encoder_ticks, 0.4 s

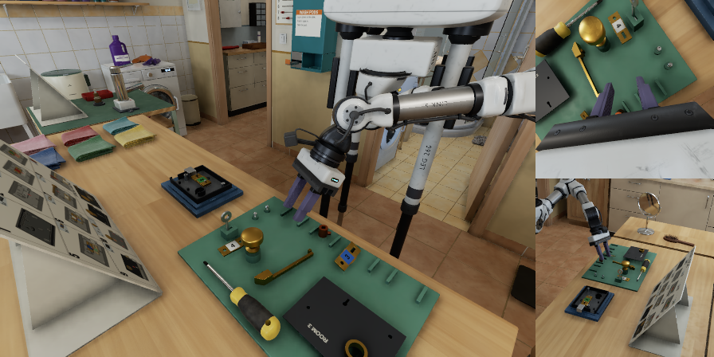R joints -76 109 83 139 89 55 -33, 641 -44 76, 40 -28 -87, -58 -81 -1, 40. Torso joints 598. Base. Camera 1050 165 435, -70 -48 -52, -56 83 -1
1186,3285,2989,3626,3055,2677,1669,40,598,0,0,2048

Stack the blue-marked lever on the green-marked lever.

1074,3254,2983,3624,3103,2734,1591,40,599,0,0,2048
